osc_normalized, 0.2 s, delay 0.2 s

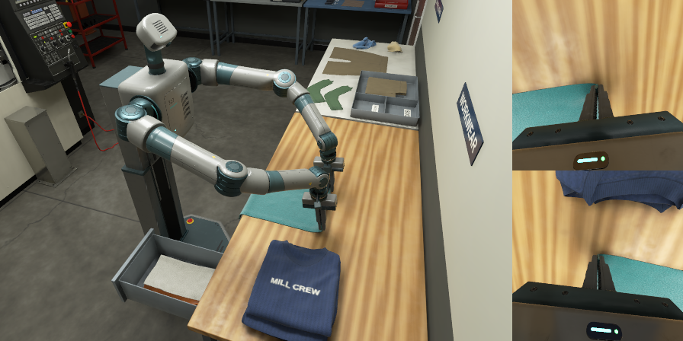R 793 -117 863, 17 0 -98, -98 0 -17, 4. L 787 129 862, 17 0 -99, 99 0 17, 5. Base. Camera 860 -1093 1941, -26 73 -63, 95 32 -2

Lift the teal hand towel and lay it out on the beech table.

[-0.054, 0.002, 0.070, 0.005, -0.012, 0.002, 0.92, -0.054, 0.003, 0.062, -0.001, -0.026, 0.013, 0.95, 0.000, 0.000, 0.000]
